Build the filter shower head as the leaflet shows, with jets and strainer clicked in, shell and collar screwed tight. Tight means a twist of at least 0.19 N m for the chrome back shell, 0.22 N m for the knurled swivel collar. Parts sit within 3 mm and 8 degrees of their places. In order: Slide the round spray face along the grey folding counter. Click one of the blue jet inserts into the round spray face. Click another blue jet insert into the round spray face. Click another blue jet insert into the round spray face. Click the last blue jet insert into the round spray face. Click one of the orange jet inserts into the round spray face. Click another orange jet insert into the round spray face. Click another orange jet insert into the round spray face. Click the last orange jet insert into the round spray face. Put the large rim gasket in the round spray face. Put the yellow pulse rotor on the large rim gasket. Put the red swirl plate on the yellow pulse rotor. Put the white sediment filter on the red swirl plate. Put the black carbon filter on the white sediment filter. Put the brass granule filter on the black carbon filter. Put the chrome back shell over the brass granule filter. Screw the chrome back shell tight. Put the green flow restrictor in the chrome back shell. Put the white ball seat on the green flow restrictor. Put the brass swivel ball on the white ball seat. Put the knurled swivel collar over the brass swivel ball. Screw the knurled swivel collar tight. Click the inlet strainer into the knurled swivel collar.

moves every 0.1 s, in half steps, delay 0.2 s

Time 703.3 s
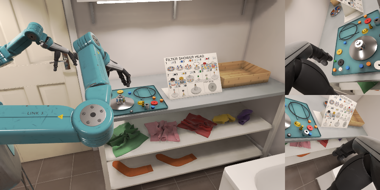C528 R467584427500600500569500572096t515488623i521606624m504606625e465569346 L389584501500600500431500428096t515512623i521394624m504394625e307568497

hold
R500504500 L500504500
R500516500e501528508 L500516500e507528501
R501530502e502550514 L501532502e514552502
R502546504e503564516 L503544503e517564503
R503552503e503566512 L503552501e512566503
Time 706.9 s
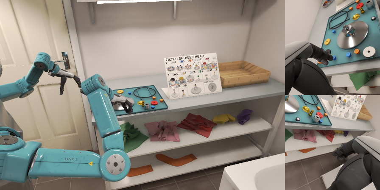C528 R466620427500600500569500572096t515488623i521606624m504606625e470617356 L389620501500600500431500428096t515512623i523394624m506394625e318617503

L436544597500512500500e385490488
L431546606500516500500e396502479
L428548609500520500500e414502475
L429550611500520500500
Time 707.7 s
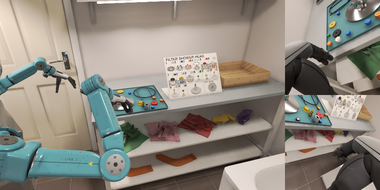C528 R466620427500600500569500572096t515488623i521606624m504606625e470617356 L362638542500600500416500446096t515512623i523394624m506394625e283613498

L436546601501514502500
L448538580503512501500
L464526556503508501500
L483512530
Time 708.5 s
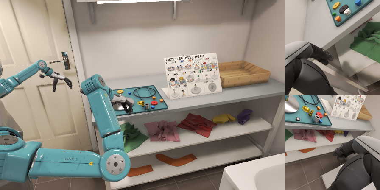C528 R467620427500600500569500572096t515488623i521606624m504606625e470617356 L345651570500600500409500458096t515512623i523394624m506394625e290615500

B501500500
B505498499
B511496498
L503500501 B516494498
B521492497
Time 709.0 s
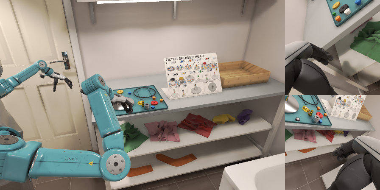C528 R467620427500600500569500572096t515488623i521606624m504606625e471617357 L345651570500600500409500458096t515512623i523394624m506394625e290615501

B527489496
B532487495
B537486494
B541485493
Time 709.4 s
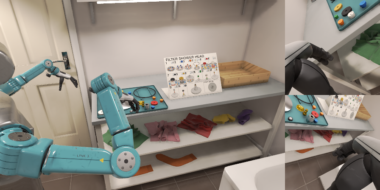C528 R476620430500600500570500571096t515488623i521606624m504606625e480617359 L356651574500600500409500459096t515512623i523394624m506394625e301615505

B545483493
B549481493
B552479492
B556478491
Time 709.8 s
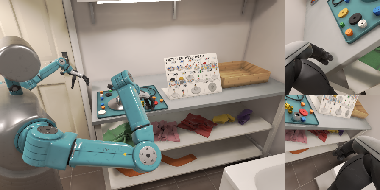C528 R495620436500600500571500570096t515488623i521606624m504606625e497617365 L378651582500600500408500461096t515512623i523394624m506394625e321615514

B559477490
B561477490
B563476490
B565475490
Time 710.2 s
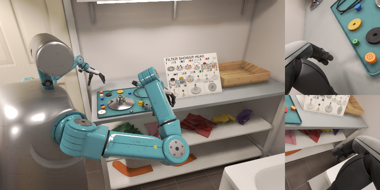C528 R521620442500600500573500568096t515488623i521606624m504606625e521617371 L408651592500600500407500463096t515512623i523394624m506394625e349615526

B566474490
B567474490
B567474489
B567474489
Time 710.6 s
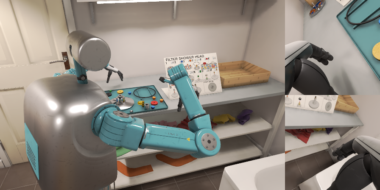C528 R552620449500600500575500566096t515488623i521606624m504606625e549617378 L443651602499600500406500466096t515512623i523394624m506394625e382615538

B566474490
B565474490
B564475490
B562476490
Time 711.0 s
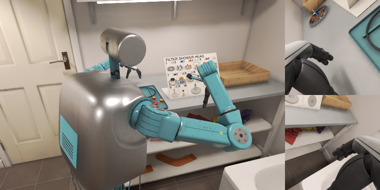C528 R583620456500600500577500563096t515488623i521606624m504606625e578617385 L480651612499600500405500469096t515512623i523394624m506394625e417615550

B559477491
B557478491
B554479491
B550481492
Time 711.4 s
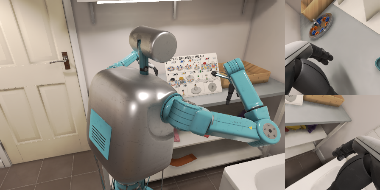C528 R610620460500600500579500561096t515488623i521606624m504606625e606617390 L510651619499600500404499472096t515512623i523394624m506394625e449615560

B546482493
B542484493
B538486494
B533487495
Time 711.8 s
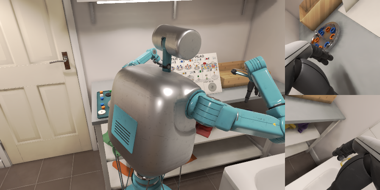C528 R637620464500600500581500559096t515488623i521606624m504606625e628617393 L543651626499600500403500475096t515512623i523394624m506394625e476615567

B528489496
B523491496
B518493497
B513495498
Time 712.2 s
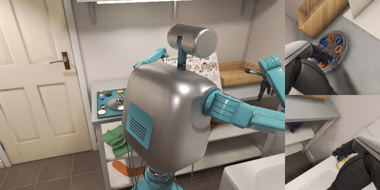C528 R654620465500600500582500557096t515488623i521606624m504606625e643617395 L562651629499600500403499476096t515512623i523394624m506394625e494615571

B507498499
hold
hold
hold
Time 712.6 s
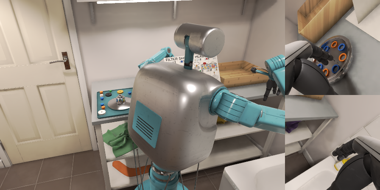C528 R660620466500600500582500557096t515488623i521606624m504606625e649617396 L569651630499600500403499477096t515512623i523394624m506394625e501615573

hold
hold
hold
L495514509
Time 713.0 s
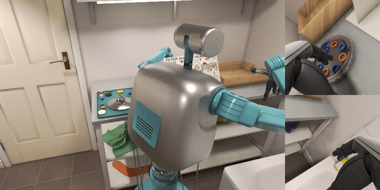C528 R660620466500600500582500557096t515488623i521606624m504606625e649617396 L569651630500600500403500477096t515512623i523394624m506394625e501615573

L490528518499498498500
L491536515
L496534506
L500528500
